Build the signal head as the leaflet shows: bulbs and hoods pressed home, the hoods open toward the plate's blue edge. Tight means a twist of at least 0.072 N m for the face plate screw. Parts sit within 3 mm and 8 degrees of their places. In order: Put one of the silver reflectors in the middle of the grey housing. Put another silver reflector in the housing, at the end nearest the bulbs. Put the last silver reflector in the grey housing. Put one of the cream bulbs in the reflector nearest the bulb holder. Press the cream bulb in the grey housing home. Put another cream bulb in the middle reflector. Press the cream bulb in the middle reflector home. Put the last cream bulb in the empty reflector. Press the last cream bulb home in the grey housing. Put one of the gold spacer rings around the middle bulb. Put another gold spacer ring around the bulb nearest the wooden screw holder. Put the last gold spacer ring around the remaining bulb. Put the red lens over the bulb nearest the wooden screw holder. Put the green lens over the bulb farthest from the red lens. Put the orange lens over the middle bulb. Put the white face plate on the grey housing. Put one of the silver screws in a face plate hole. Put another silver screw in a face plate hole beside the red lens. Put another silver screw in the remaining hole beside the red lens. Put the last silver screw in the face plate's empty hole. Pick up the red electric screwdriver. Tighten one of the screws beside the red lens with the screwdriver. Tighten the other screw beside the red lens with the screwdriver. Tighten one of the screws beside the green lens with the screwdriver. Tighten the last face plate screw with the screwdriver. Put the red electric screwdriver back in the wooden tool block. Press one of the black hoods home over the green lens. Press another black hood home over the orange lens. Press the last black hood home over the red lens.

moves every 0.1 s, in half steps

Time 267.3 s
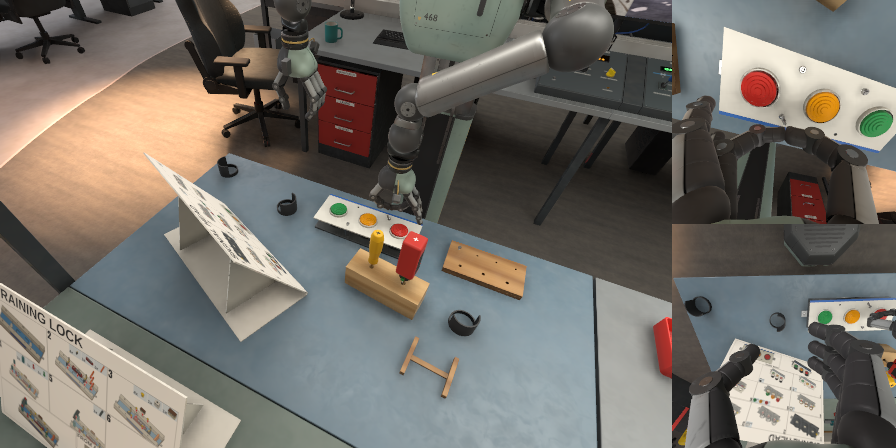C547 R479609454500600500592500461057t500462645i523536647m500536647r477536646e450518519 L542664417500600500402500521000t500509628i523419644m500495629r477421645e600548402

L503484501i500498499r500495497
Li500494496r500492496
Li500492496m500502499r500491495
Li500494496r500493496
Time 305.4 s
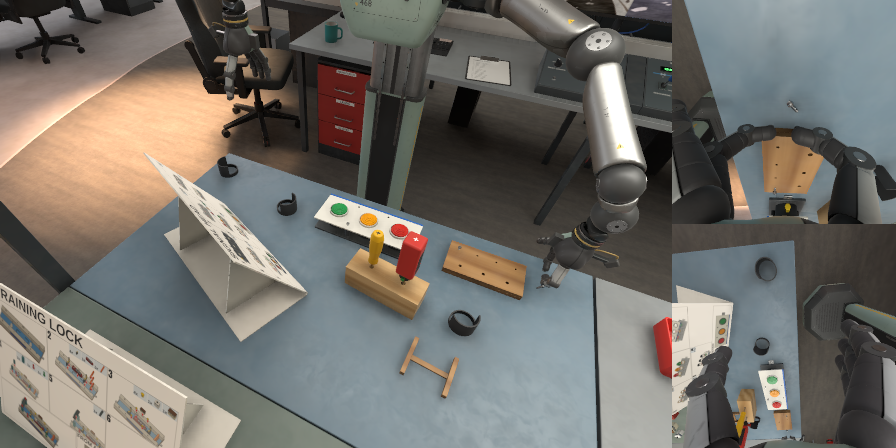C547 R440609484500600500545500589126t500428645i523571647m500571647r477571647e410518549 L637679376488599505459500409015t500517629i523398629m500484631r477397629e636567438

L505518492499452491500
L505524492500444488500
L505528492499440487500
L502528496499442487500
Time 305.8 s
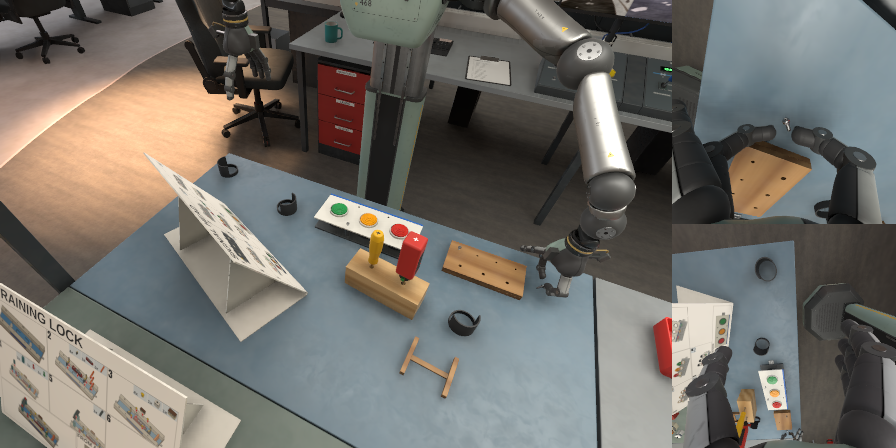C547 R440609484500600500545500589126t500428645i523571647m500571647r477571647e410518548 L639685374496600501501501400015t500517629i523398629m500484631r477397629e634572438

L498524501500450488500
L499514503500470493500
R498498504 L498502504499490498500
L500496504
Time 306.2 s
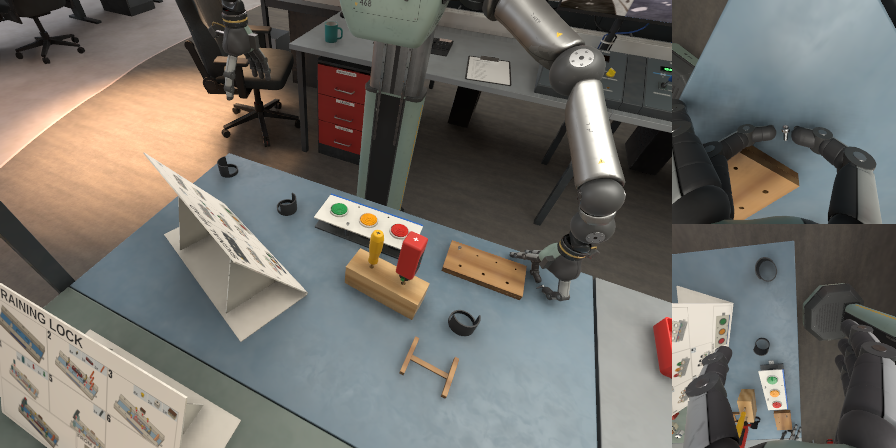C547 R440609484500600500545500589126t500428645i523571647m500571647r477571647e410518549 L639688374500600500520500402015t500517629i523398629m500484631r477397629e631576437

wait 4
R499500503
hold
L498496504
hold
hold
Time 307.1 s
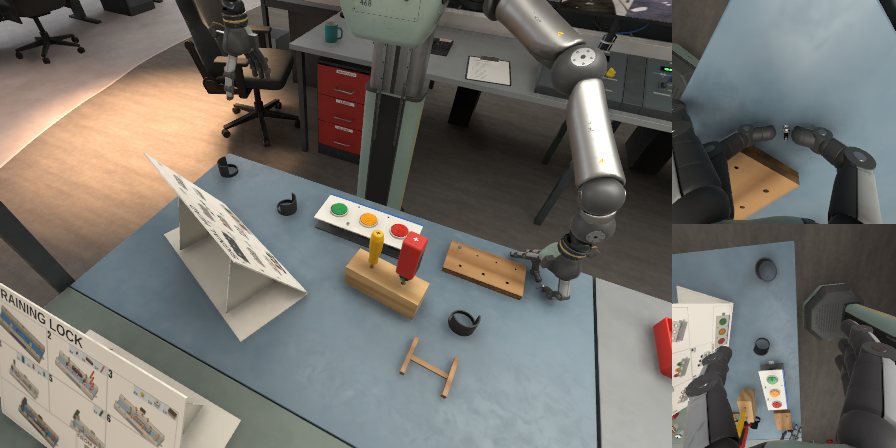C547 R440609484500600500545500589126t500428645i523571647m500571647r477571647e410518549 L639688374500600500520500402015t500517629i523398629m500484631r477397629e632575437

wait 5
L501498502
L503500501
L501502502
L499504503
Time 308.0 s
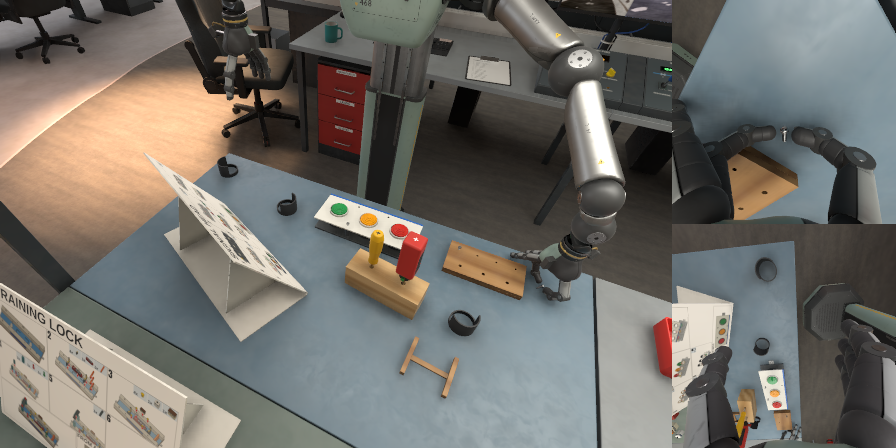C547 R440609484500600500545500589126t500428645i523571647m500571647r477571647e410518549 L639688373500600500520500402015t500517629i523398629m500484630r477397629e630576437

hold
Lm500501501
hold
hold
Lt500500501
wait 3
Lm500500501
L500500504
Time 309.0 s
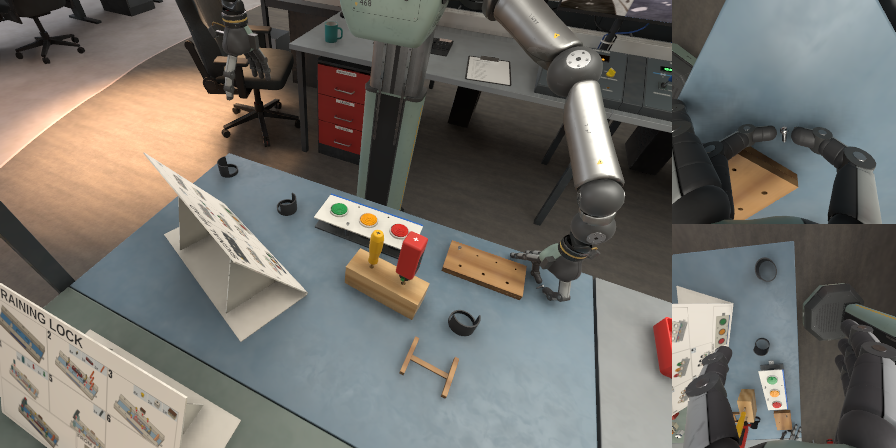C547 R440609484500600500545500589126t500428645i523571647m500571647r477571647e410518548 L639688373500600500520500402014t500517629i523398629m500485630r477397629e630576437

L500494504
L500490504
L502490503
L502494503
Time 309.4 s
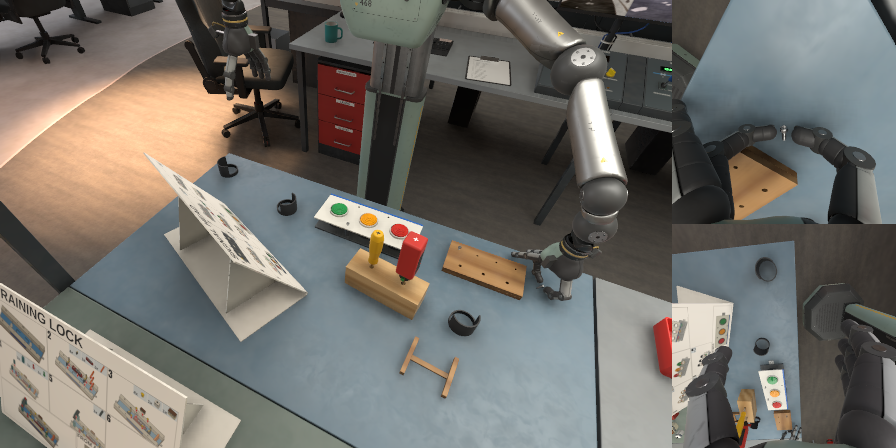C547 R440609484500600500545500589126t500428645i523571647m500571647r477571647e410518549 L639687373500600500520500402015t500517629i523398629m500485631r477397629e632575437

L500500504
L500502504
hold
L499498503
hold
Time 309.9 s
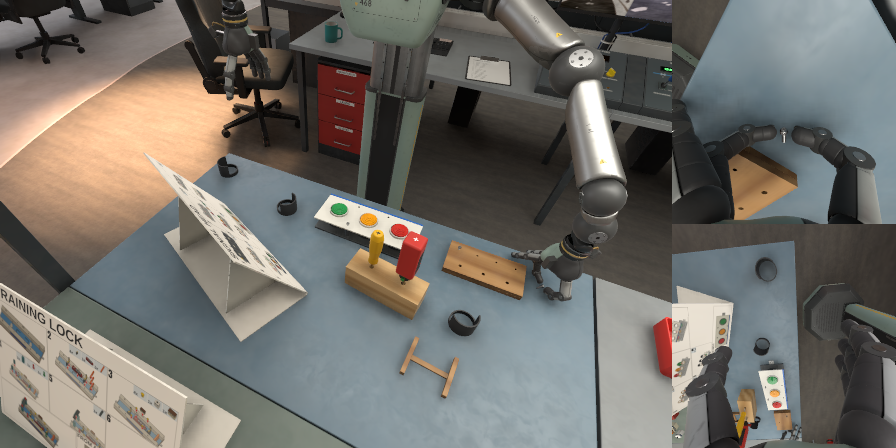C547 R440609484500600500545500589126t500428645i523571647m500571647r477571647e410518549 L640688373500600500520500402015t500517629i523398629m500485631r477397629e631576437

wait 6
Lt500497500m500504500
Lt500495500m500506500
hold
Lt500496499m500506499
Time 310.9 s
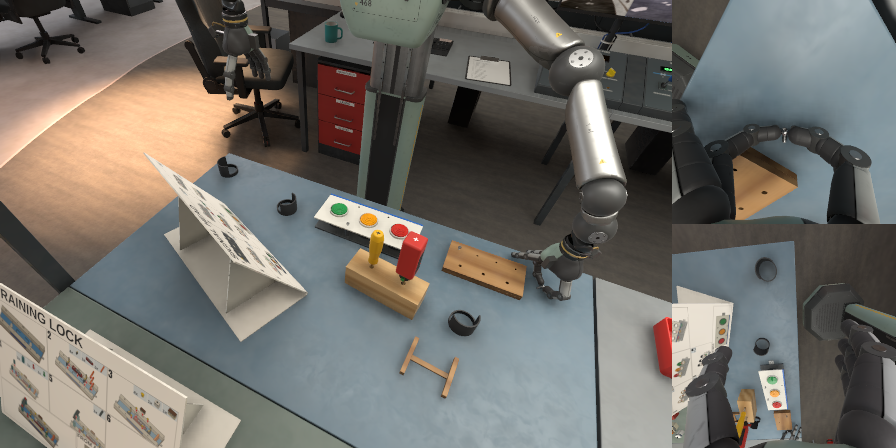C547 R440609484500600500545500589126t500428645i523571647m500571647r477571647e410518549 L640688373500600500520500402006t500513629i523398629m500490631r477397629e631576437

Lt500496499m500506499
Lt500501499m500502499
Lt500499498i500503502m500504497r500503502
Lt500498498i500506505m500506496r500506505
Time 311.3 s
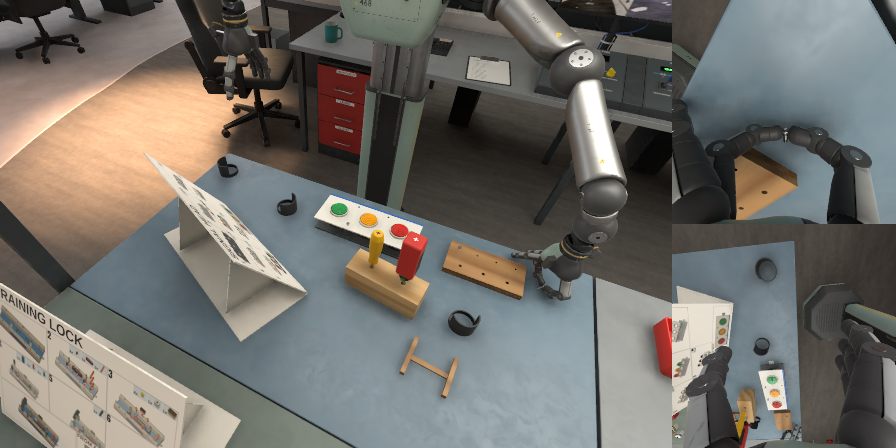C547 R440609484500600500545500589126t500428645i523571647m500571647r477571647e410518549 L640688373500600500520500402003t500513629i523399631m500492630r477399631e631576437

Li500506505m500505497r500506505
Lt500497499i500506505r500506505
Li500506505r500506505
Lt500496499i500506505m500505498r500506505
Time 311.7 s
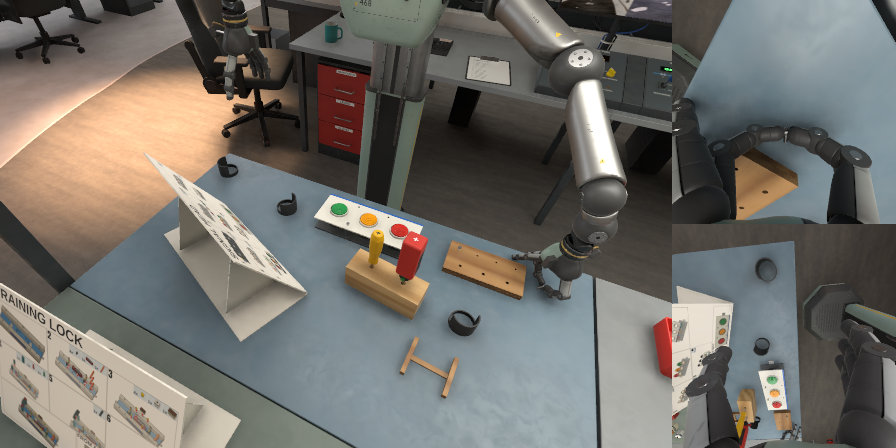C547 R440609484500600500545500589126t500428645i523571647m500571647r477571647e410518549 L640687374500600501520501402003t500513628i523403634m500492630r477404635e631576437

Lt500496498i500506505r500507505
L499494503499504498500
L498480501497510499500i500507505m500506497r500506504
L501466502497518499500r500507504
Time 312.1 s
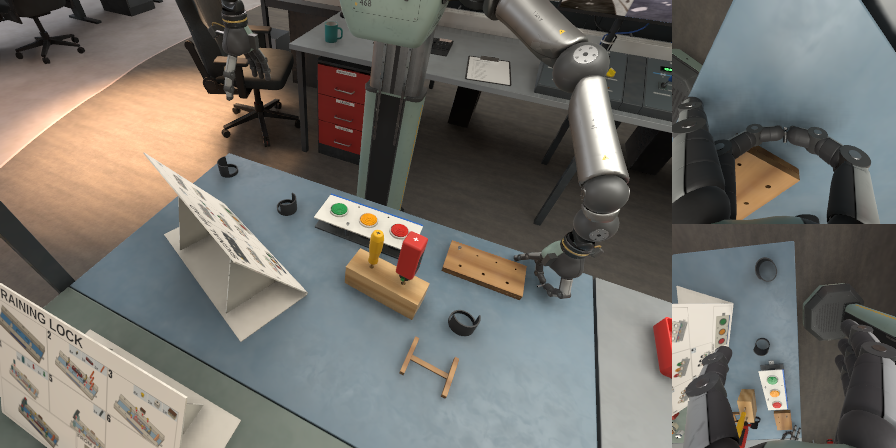C547 R440609484500600500545500589126t500428645i523571647m500571647r477571647e410518549 L639685373500600500514500401002t500512629i523409639m500492631r477410639e632574437

L502456503498522501500r500506504
L499452503500524500500i500502501r500506504
L499450503500524500500i500503501r500506503
L497454502500524500500i500503502r500502501
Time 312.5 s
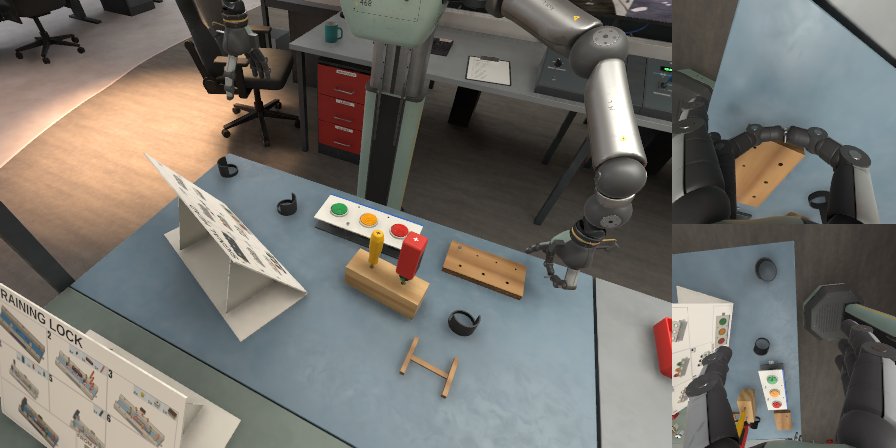C547 R440609484500600500545500589126t500428645i523571647m500571647r477571647e410518549 L640675373500600500496500400002t500512629i523413641m500492631r477417643e638567439

L499460503499520498500i500504502r500501500
L499468503499514498500i500505503r500502501
L499482503500508500500i500503501
Li500503501r500503501
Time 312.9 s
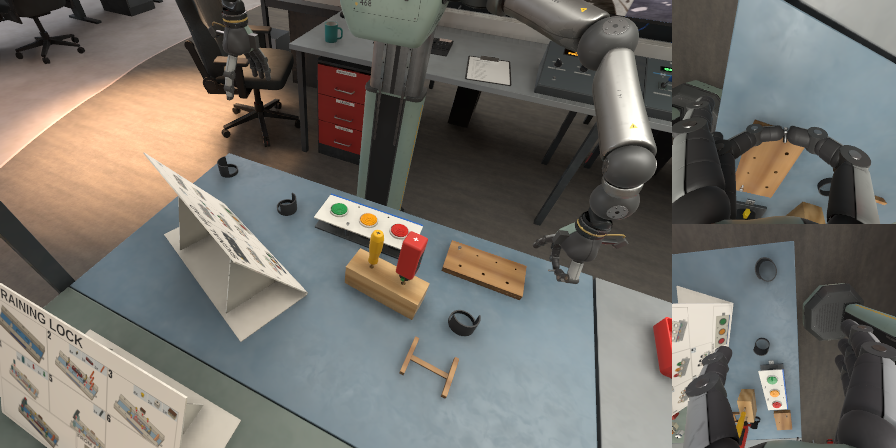C547 R440609484500600500545500589126t500428645i523571647m500571647r477571647e410518549 L640670374500600500487500401002t500512629i523417643m500492631r477419644e641563440

hold
Li500504502r500502501
hold
hold
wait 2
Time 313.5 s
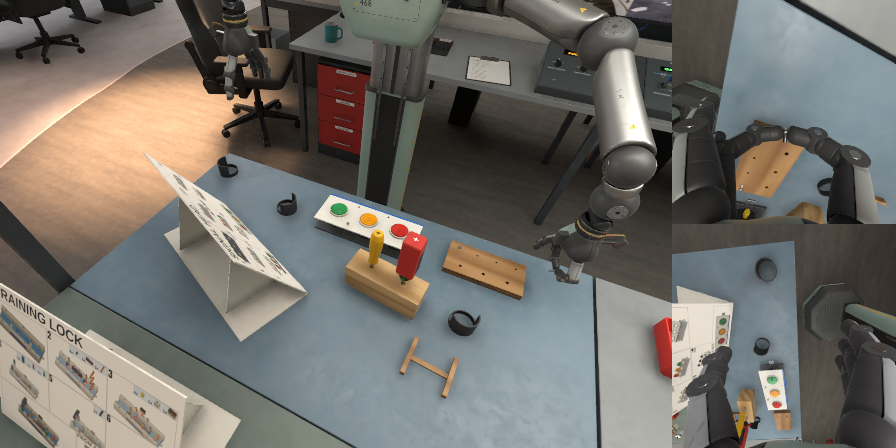C547 R440609484500600500545500589126t500428645i523571647m500571647r477571647e410518549 L640670373500600500487500401002t500512629i523421645m500492631r477421645e641563439

hold
L489504516500518500500
L479510530500538500500
L477510534498542501500
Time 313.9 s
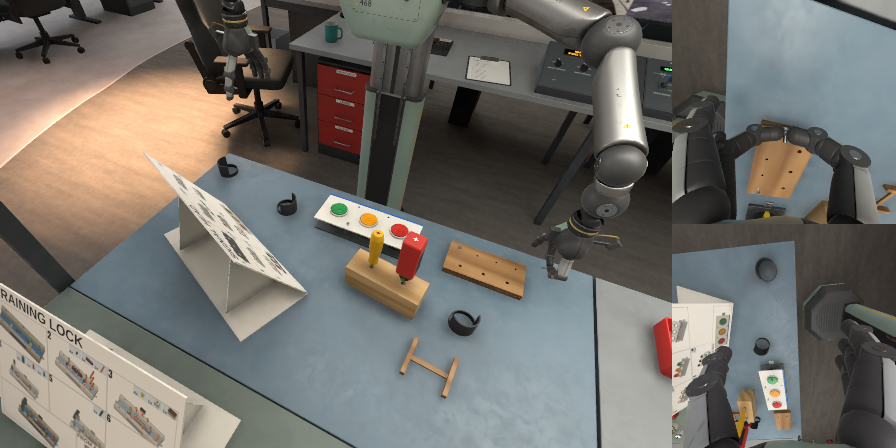C547 R440609484500600500545500589126t500428645i523571647m500571647r477571647e410518549 L637672377500600500469500405002t500512629i523422645m500492631r477421645e643562441

L479510530498538501500
L487506520500522500500
L495500508500508500500
hold
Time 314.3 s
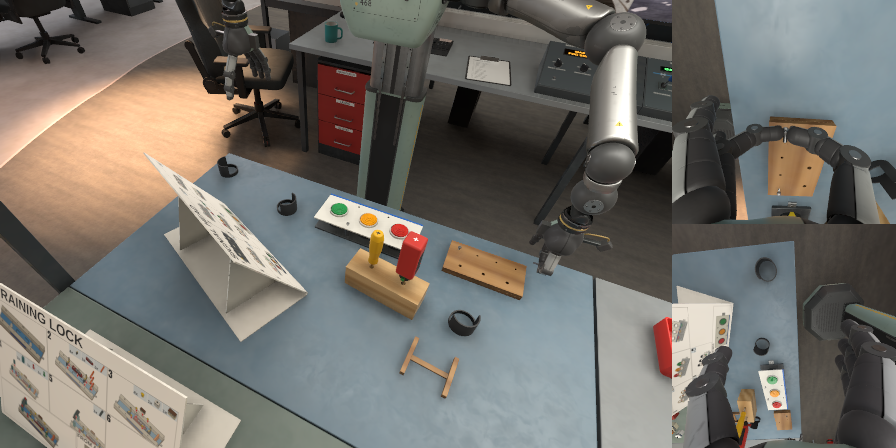C547 R440609484500600500545500589126t500428645i523571647m500571647r477571647e410518549 L635674380500600500456500410002t500512629i523422645m500492631r477421645e646562443

hold
hold
hold
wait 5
L498498504496500490500
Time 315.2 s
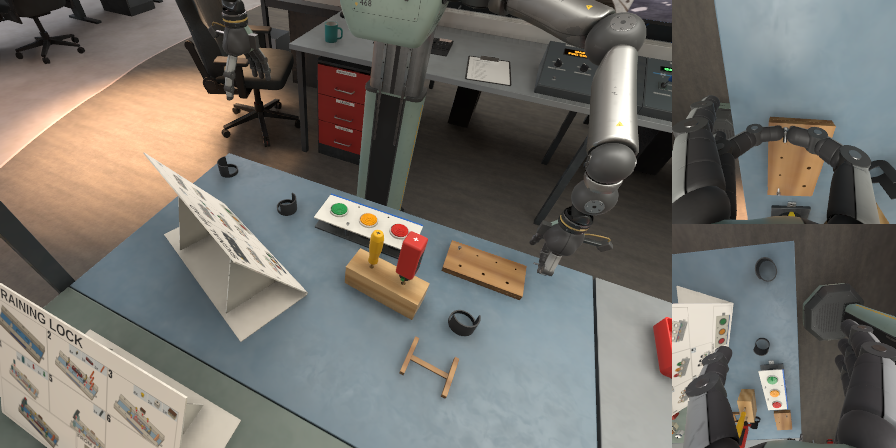C547 R440609484500600500545500589126t500428645i523571647m500571647r477571647e410518549 L635673380500600500456500410002t500512629i523422645m500492631r477421645e646562443

L498500504493500481500
L497500502490502473500
L495502503489502467500e478496483
L495504503487502465500
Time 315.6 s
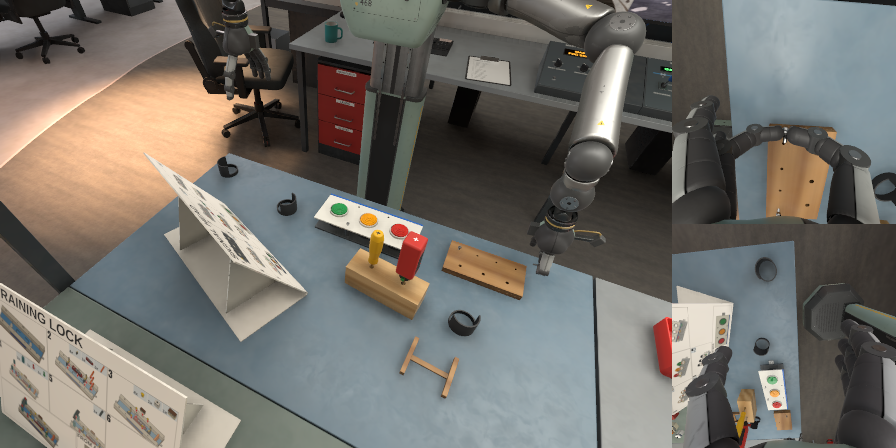C547 R440609484500600500545500589126t500428645i523571647m500571647r477571647e410518549 L635674380515599494455502411002t500512629i523422645m500492631r477421645e644561441

L495504503487502465500
L498504504488502463500
L498504504488502463500
L496506505486502464500
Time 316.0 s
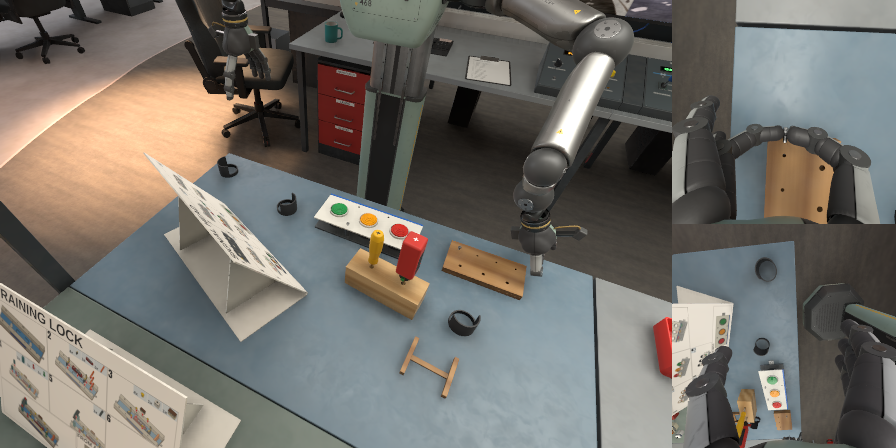C547 R440609484500600500545500589126t500428645i523571647m500571647r477571647e410518549 L635675380544588483455506411002t500512629i523422645m500492631r477421645e636563437

L496506505486500464500
L498506504487500465500
L498506504489502467500
L499504503490502473500
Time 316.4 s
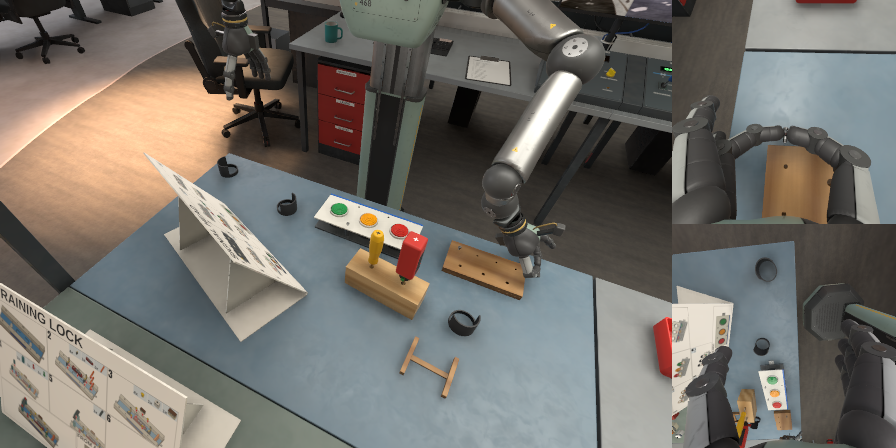C547 R440609484500600500545500589126t500428645i523571647m500571647r477571647e410518549 L635676380565572475456509411002t500512629i523422645m500492631r477421645e623570432

L499502503493500478500
hold
L499500503498500497500
hold
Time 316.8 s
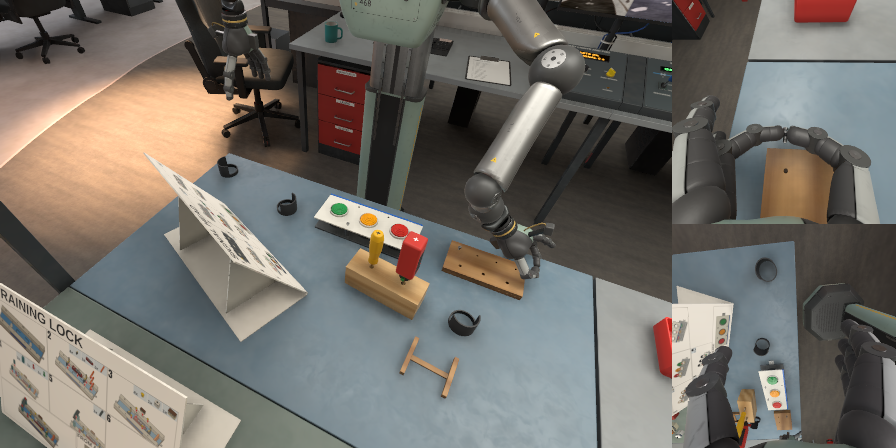C547 R440609484500600500545500589126t500428645i523571647m500571647r477571647e410518549 L635677380572564472456510411002t500512629i523422645m500492631r477421645e617574431

hold
L499498503
hold
hold
L501498502
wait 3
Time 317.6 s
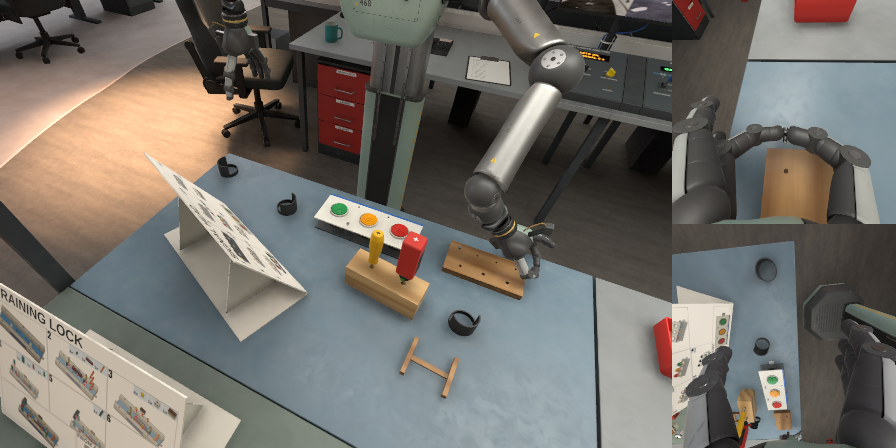C547 R440609484500600500545500589126t500428645i523571647m500571647r477571647e410518549 L635677380572564472456510411002t500512629i523422645m500492631r477421645e617574431

L501508502
L499518503
L499520503
L502516503
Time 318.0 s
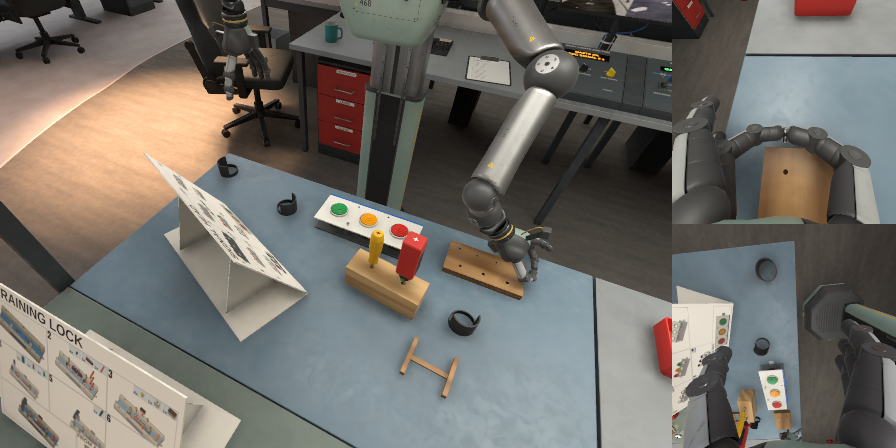C547 R440609484500600500545500589126t500428645i523571647m500571647r477571647e410518549 L635680380572564472456510411002t500512629i523422645m500492631r477421645e615576432

L500512504
L496508505
L495504503
L495500503
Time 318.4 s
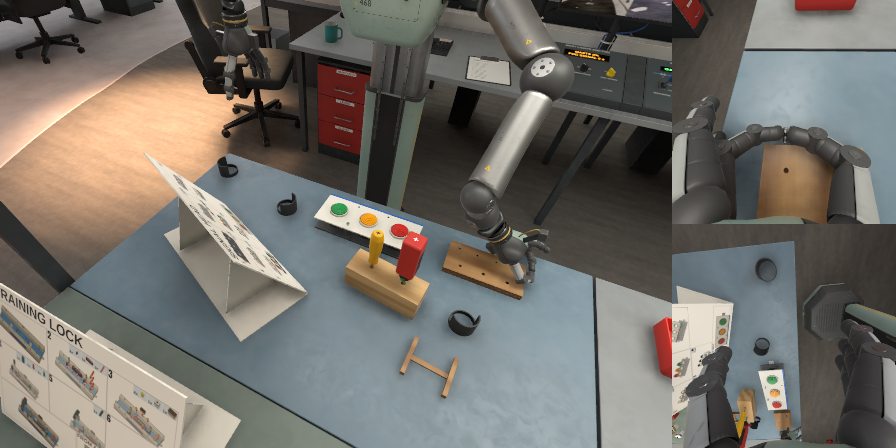C547 R440609484500600500545500589126t500428645i523571647m500571647r477571647e410518549 L634682380572564472456510411002t500512629i523422645m500492631r477421645e614578432

L498498504
hold
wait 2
L499496503503498508500
L497494502506498517500
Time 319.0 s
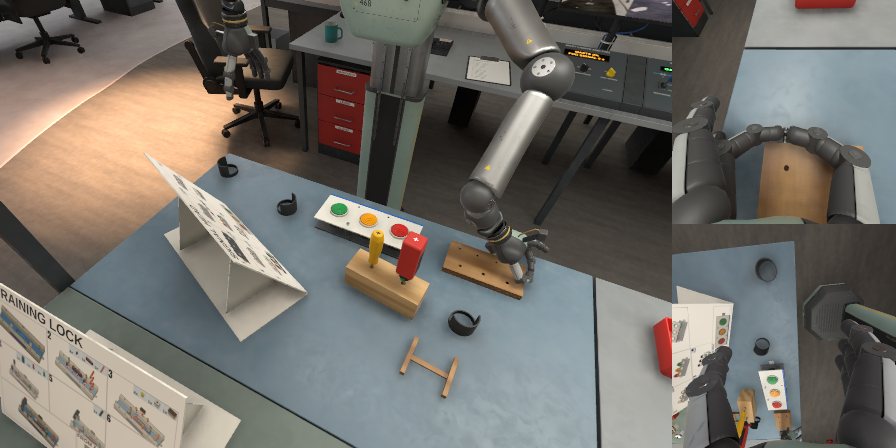C547 R440609484500600500545500589126t500428645i523571647m500571647r477571647e410518549 L634682380571566473456510411002t500512629i523422645m500492631r477421645e615577432

L498494501507498522500
L501494502506498520500
L501494502506500520500
L498494501506500520500
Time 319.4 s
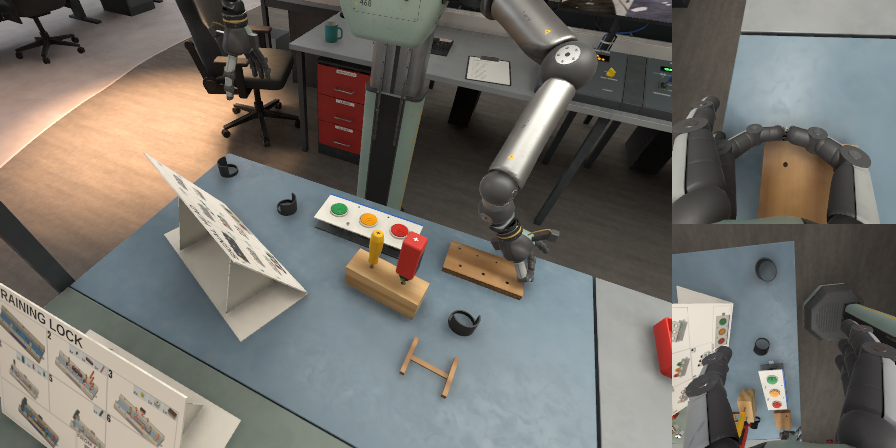C547 R440609484500600500545500589126t500428645i523571647m500571647r477571647e410518549 L633682381560577477456508411002t500512629i523422645m500492631r477421645e624572433

L499496503507498519500
L499496503507498519500
L498494501506498520500
L499494503507500522500
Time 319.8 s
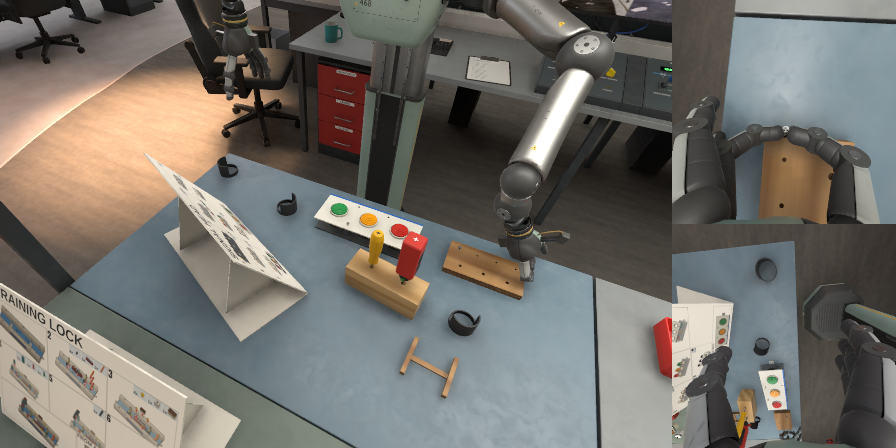C547 R440609484500600500545500589126t500428645i523571647m500571647r477571647e410518549 L633682381550585482456506410003t500512629i523422645m500492631r477421645e631568435

L499496503507500522500
L499496503507498519500
L499496503507500519500
L499496503506500520500
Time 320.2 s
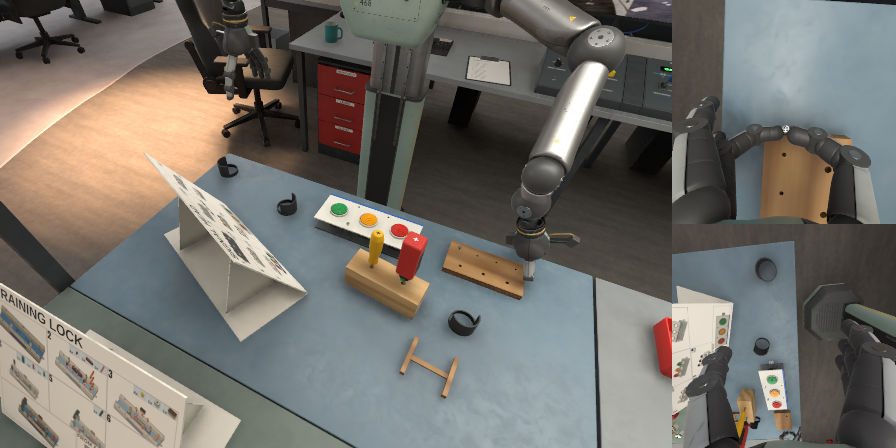C547 R440609484500600500545500589126t500428645i523571647m500571647r477571647e410518549 L632682381534593488456505410003t500512629i523422645m500492631r477421645e637566438

L499496503506500520500
L499496503506500520500
L499496503507498519500
L499496503507498519500
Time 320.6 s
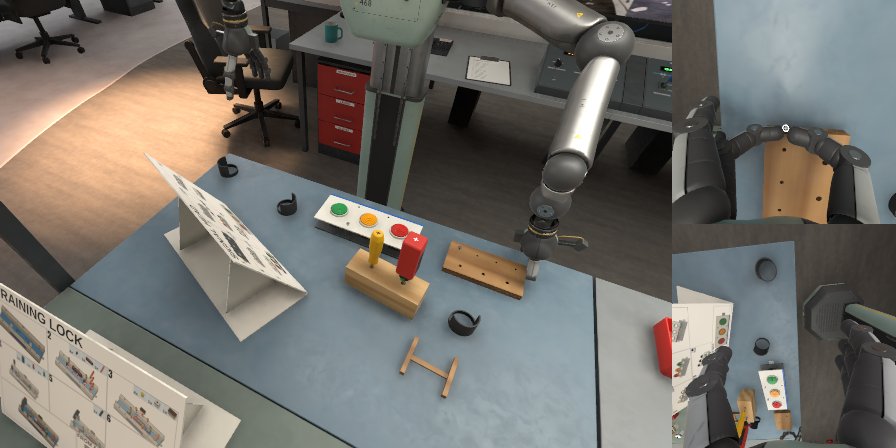C547 R440609484500600500545500589126t500428645i523571647m500571647r477571647e410518549 L632681381520598493456502410002t500512629i523422645m500492631r477421645e641565440

L498496504506500520500t500497499i500499499m500505498r500499499
L499498503506500520500t500498500i500495497m500502499r500495497
L499498503507500519500t500499500i500492496m500501500r500493496
L498496504506500517500t500498500m500502499r500493496
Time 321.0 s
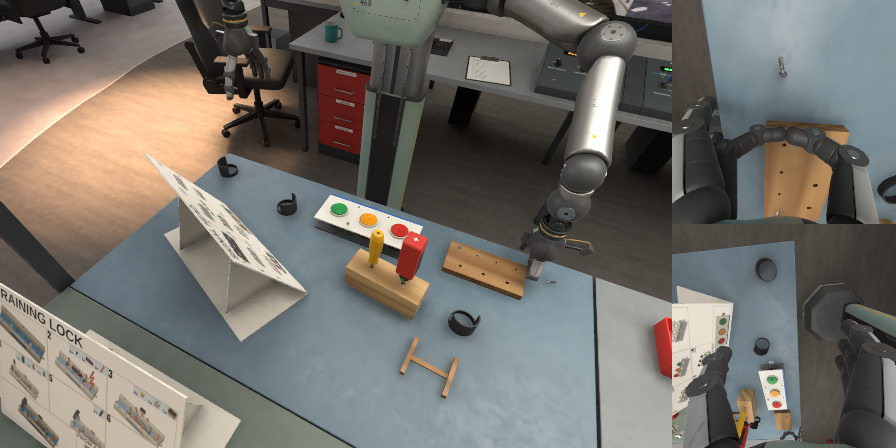C547 R440609484500600500545500589126t500428645i523571647m500571647r477571647e410518549 L631682382505600498456501410000t500510628i523418643m500495630r477418643e643565441

L498496504503500512500t500498499m500503498r500496498
L499498503t500497499i500501500m500504498r500499500
Li500503501m500505498r500503502
Li500504502m500505498r500505503
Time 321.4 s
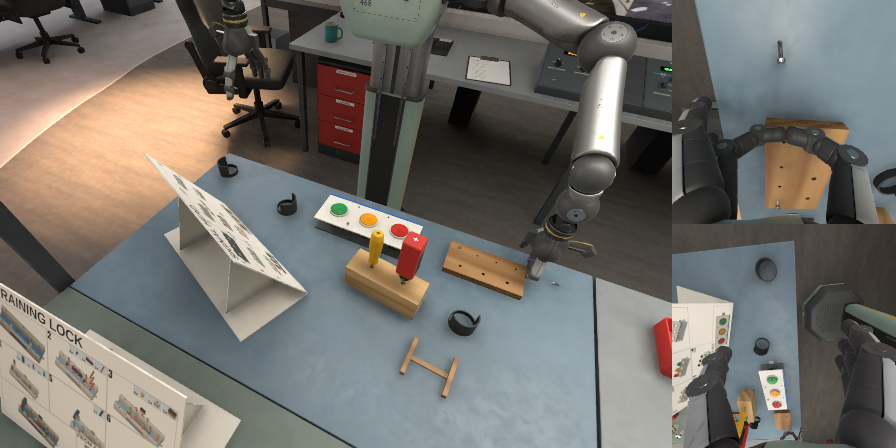C547 R440609484500600500545500589126t500428645i523571647m500571647r477571647e410518549 L631681382500600500456500410000t500510628i523416642m500496629r477414641e643565442

Lt500499500i500502501m500502500r500502501
Li500497499m500502499r500498499
Li500495497r500495497
Li500494497r500495497
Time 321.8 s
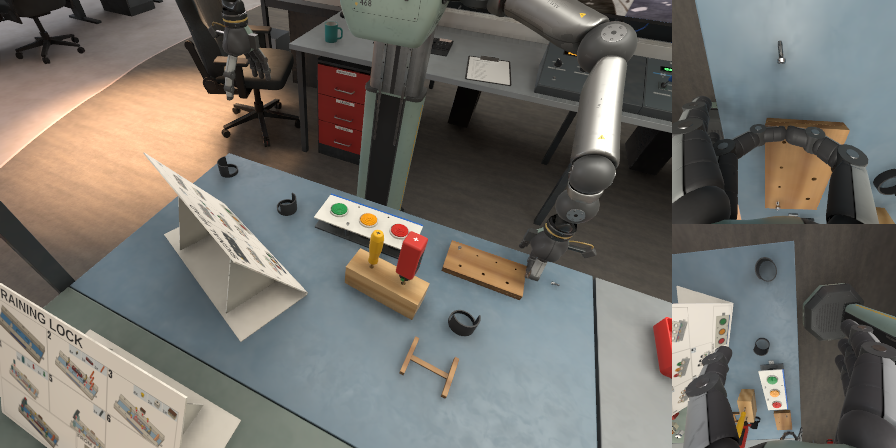C547 R440609484500600500545500589126t500428645i523571647m500571647r477571647e410518549 L631681382500600500456500410000t500510629i523414641m500496630r477414641e643565442

Li500496497r500495497
L499496503500498500500i500497498m500502499
L503490501500482500500t500501499i500495497m500499499r500495497
L507484500500460500500t500505500i500491494m500493500r500491493
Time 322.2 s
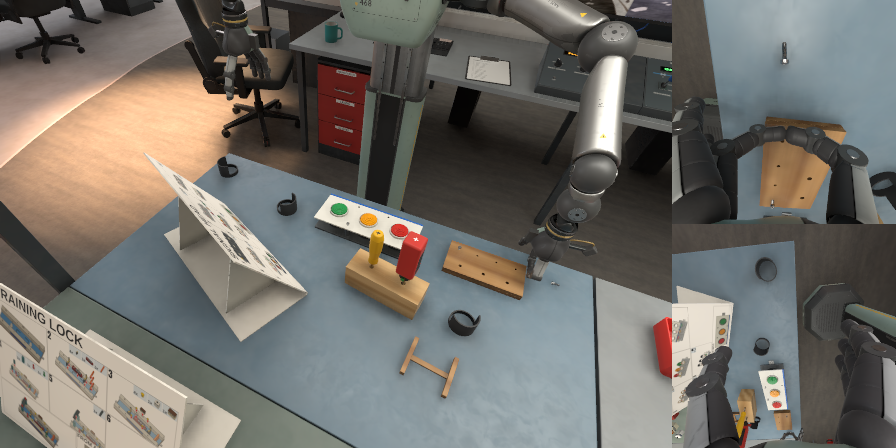C547 R440609484500600500545500589126t500428645i523571647m500571647r477571647e410518549 L631680381500600500465500406000t500511628i523408638m500495630r477409638e644565442

L512484500500444500500t500508500i500489492m500489500r500489492e501498497
L512486500500434500500i500490492m500490501r500490492e498498494
L512488497500426500500
L512488497500418500500t500502500i500497497
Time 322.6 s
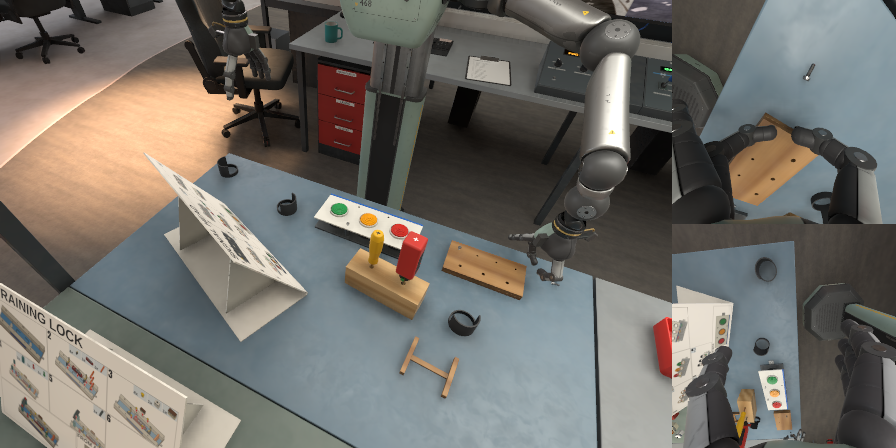C547 R440609484500600500545500589126t500428645i523571647m500571647r477571647e410518549 L634678380500600500517500401015t500517629i523398630m500485631r477398630e645565442

L515492498501412502500
L517492496501406502500
L517494496502402499500
L518494495502398499500
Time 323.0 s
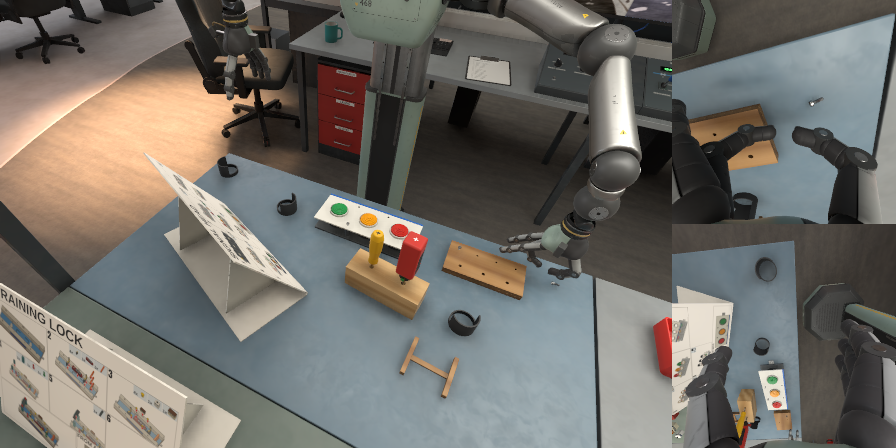C547 R440609484500600500545500589126t500428645i523571647m500571647r477571647e410518549 L638677379500600500572500431016t500518629i523398629m500484631r477398629e645567443

L517498496500398500500
L517500496500398500500
L518502498501400502500
L517502496501402502500
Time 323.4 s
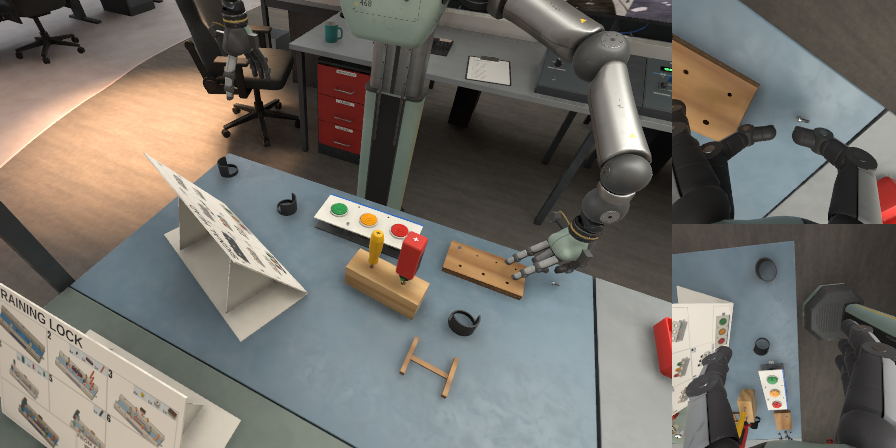C547 R440609484500600500545500589126t500428645i523571647m500571647r477571647e410518549 L642677378500600500599500511016t500518629i523398629m500484631r477398629e644571443

L515502498500408500500
L513504499500414500500
L513502499500420500500
L512498497500430500500
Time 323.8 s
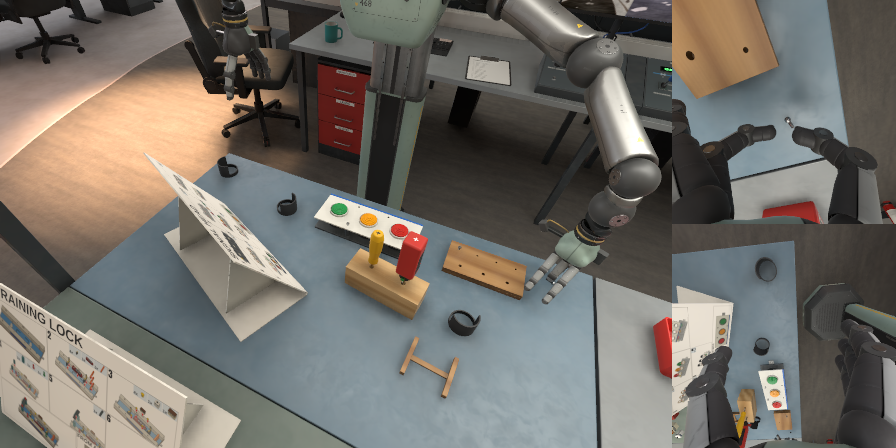C547 R440609484500600500545500589126t500428645i523571647m500571647r477571647e410518549 L645678377500600500577500563016t500518629i523398629m500484631r477398629e642574443

L512496500500440500500
L507496500500450500500
L504496502500470500500
L500496504500488500500
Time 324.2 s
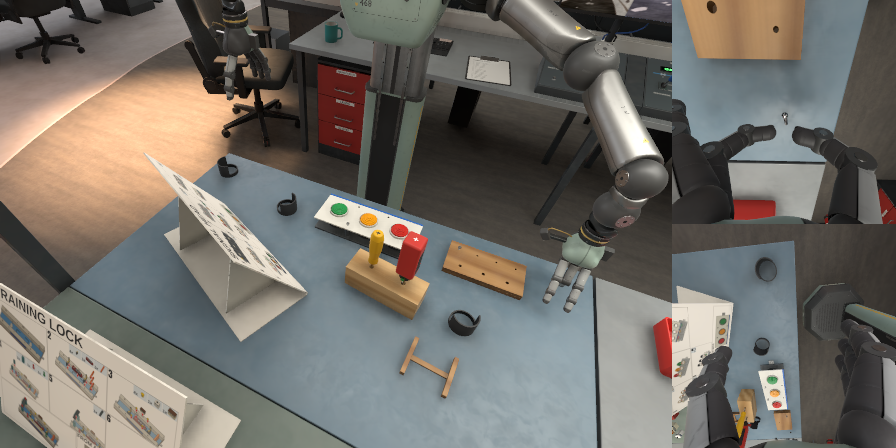C547 R440609484500600500545500589126t500428645i523571647m500571647r477571647e410518549 L647678376500600500549500587016t500518629i523398629m500484631r477398629e641575443

L500496504500498500500
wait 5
L498496504
hold
hold
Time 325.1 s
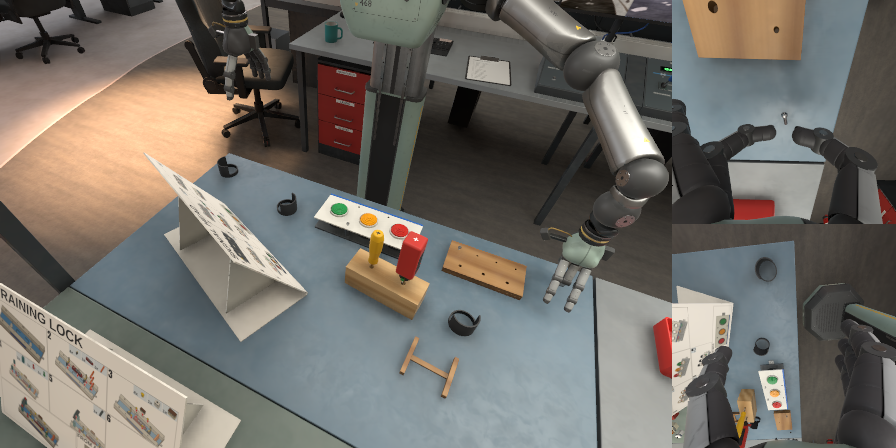C547 R440609484500600500545500589126t500428645i523571647m500571647r477571647e410518549 L647678376500600500549500587016t500518629i523398629m500484631r477398629e641575443

hold
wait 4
L499510503500488500500
L499524503500474500500
L499532503500470500500
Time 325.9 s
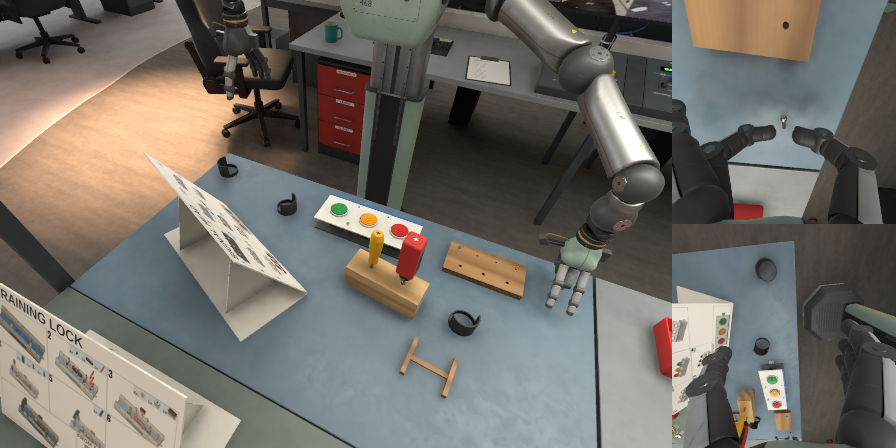C547 R440609484500600500545500589126t500428645i523571647m500571647r477571647e410518549 L647681376500600500540500592016t500518629i523398629m500484631r477398629e639577442

L499530503500472500500
L499528503500482500500
L499524503
L499512503499498498500
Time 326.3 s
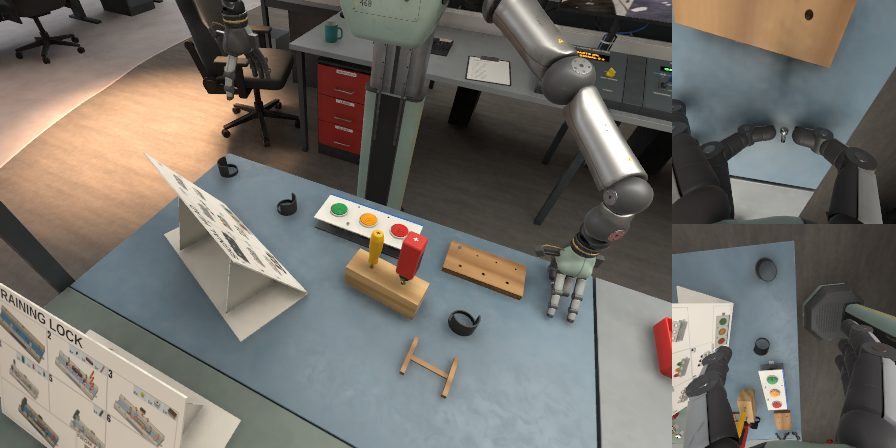C547 R440609484500600500545500589126t500428645i523571647m500571647r477571647e410518549 L647688376500600500527500596015t500518628i523398629m500484630r477398629e631582439

hold
hold
hold
L499498506t500500501
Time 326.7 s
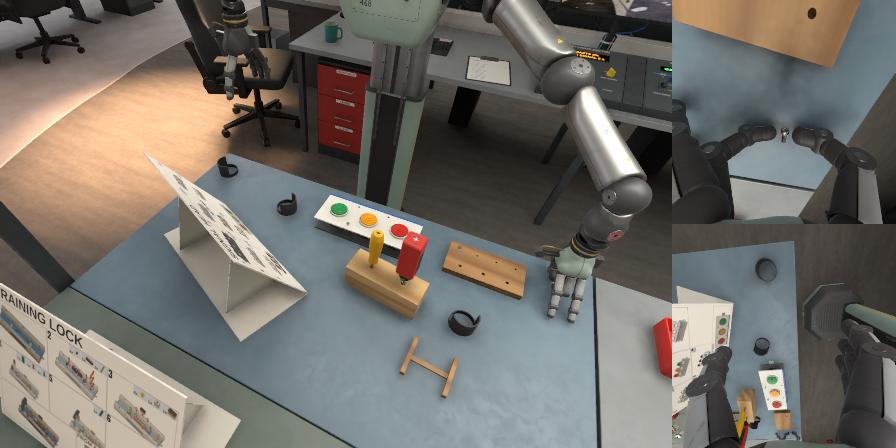C547 R440609484500600500545500589126t500428645i523571647m500571647r477571647e410518549 L647688376500600500526500596016t500518628i523398629m500484630r477398629e630582439

hold
hold
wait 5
L499494506
hold
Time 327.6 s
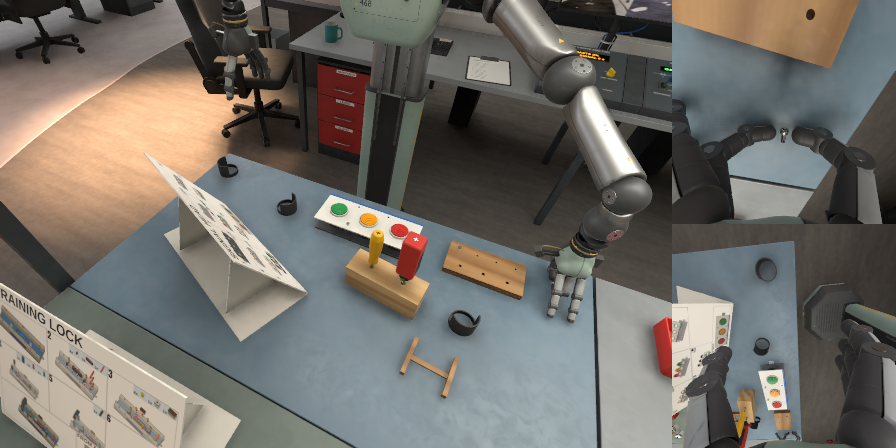C547 R440609484500600500545500589126t500428645i523571647m500571647r477571647e410518549 L647688376500600500527500596016t500517629i523398629m500484631r477398629e632582440

hold
hold
L498496504t500498500m500502500
Lt500495500m500505500
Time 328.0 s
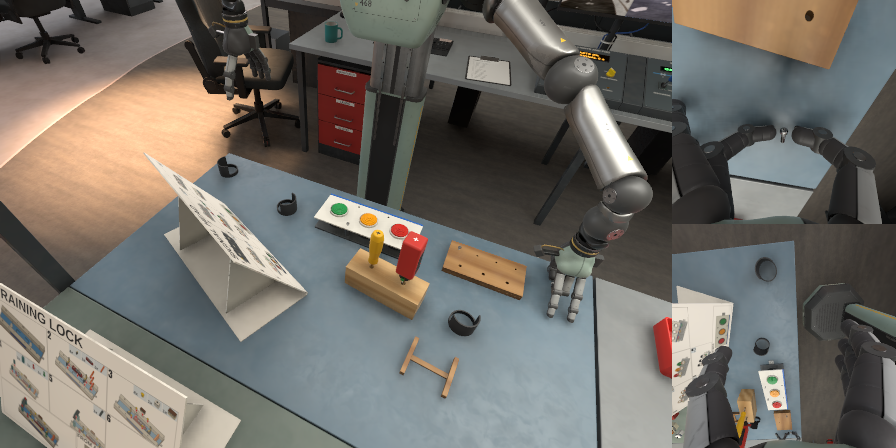C547 R440609484500600500545500589126t500428645i523571647m500571647r477571647e410518549 L647688376500600500527500596015t500517629i523398629m500484631r477398629e632582440

Lm500505500
Lt500495500m500505500
Lt500496500m500505500
Lt500496500m500505500
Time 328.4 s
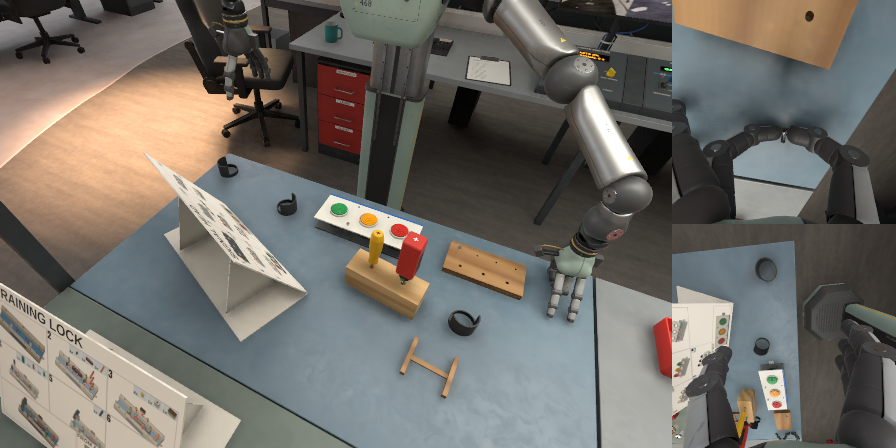C547 R440609484500600500545500589126t500428645i523571647m500571647r477571647e410518549 L647688376500600500527500596004t500512630i523398629m500490631r477398629e632582440

Lt500501499m500502499
Lt500499498i500503503m500504497r500502502
Lt500498497i500506505m500506496r500506505
Lt500498498i500506505m500504497
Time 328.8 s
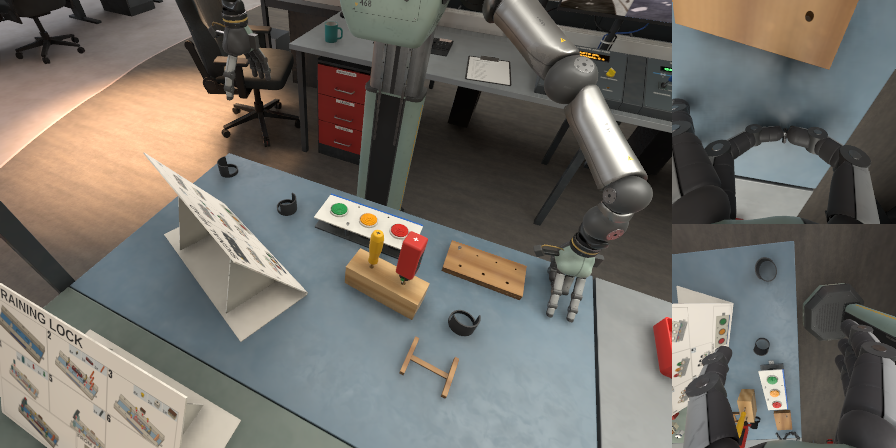C547 R440609484500600500545500589126t500428645i523571647m500571647r477571647e410518549 L647688376500600500527500596003t500512629i523400631m500491630r477399631e632582440

Lt500497498i500506505m500504498r500506505
Li500506505r500506505
Lt500497499i500506505m500505498r500506505
Li500507505r500507505
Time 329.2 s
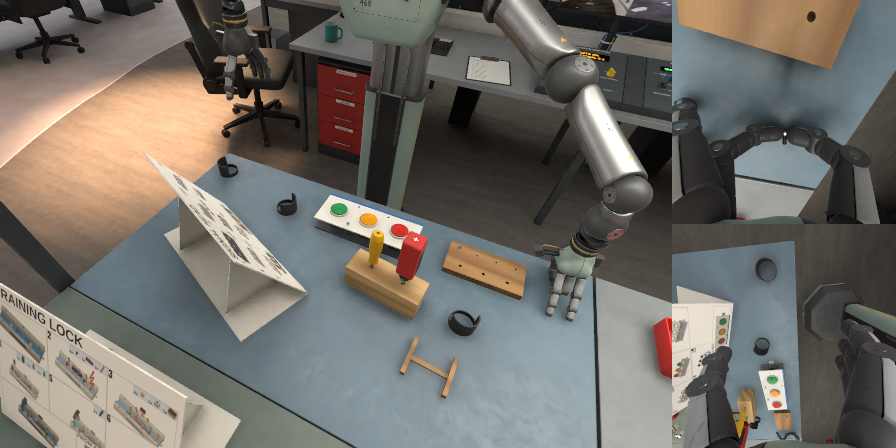C547 R440609484500600500545500589126t500428645i523571647m500571647r477571647e410518549 L647688376500600499527501596003t500512628i523404635m500492630r477404635e633582440

L500492507
L500486507t500496498i500507505r500506504
L499480506i500507504m500506497r500506504
L498472504i500507504r500506504
